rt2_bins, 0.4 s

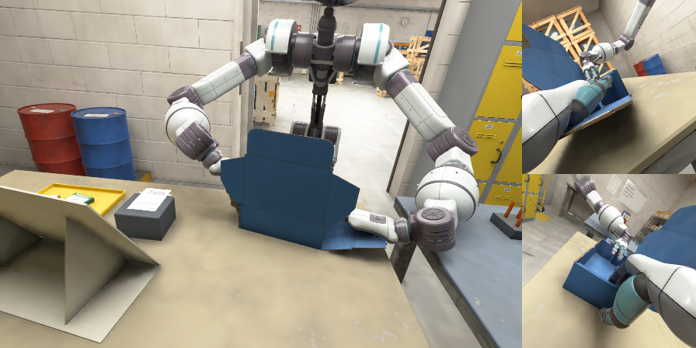R 722 -108 40, 1 22 -98, 4 98 22, 46, tips 21 28 153, 30 94 155, 6 96 154. L 709 164 -19, -9 -50 -86, 0 86 -51, 36, tips 75 -127 91, 37 -176 120, 6 -191 125. Base. Camera 1394 98 498, -87 -23 -44, -28 96 6

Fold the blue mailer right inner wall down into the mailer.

0 128 126 121 110 129 128 181 128 132 127 128 123 127 128 126 128 128 128 128 128 128 128 211 126 128 128 128 127 128 128 129 129 128 128 128
